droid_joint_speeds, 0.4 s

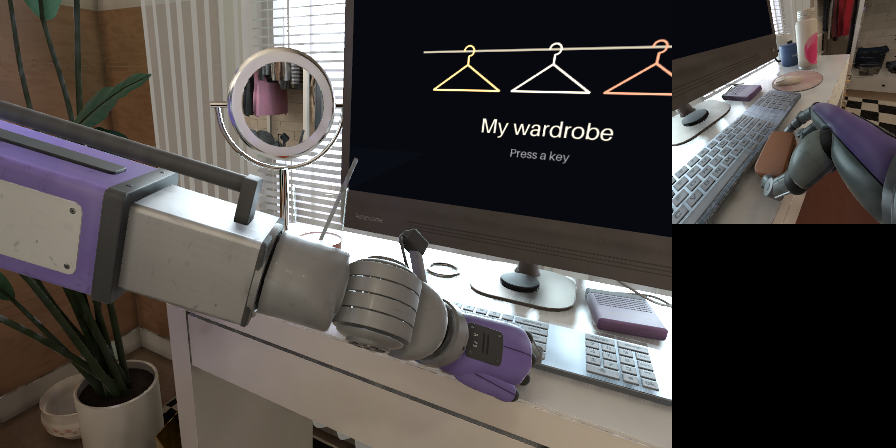R joints 109 75 88 51 -33 -3, -58 -694 30, 62 -38 -68, -54 -84 -2, 39, tips 15 5 122, 15 88 119, 7 31 72, -8 28 66, -17 31 58. Torso joints 591. Camera -445 -394 335, 92 -25 -30, -26 -97 2

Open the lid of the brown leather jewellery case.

[-0.21, 0.20, 0.006, -1.34, -0.15, 0.86, 0.74, 0.001, -0.001, 0.002, 0.000, 0.000, 0.000, 0.000, 0.002, -0.003, 0.000, 0.002, -0.002, 0.000, 0.000, 0.000, 0.000]
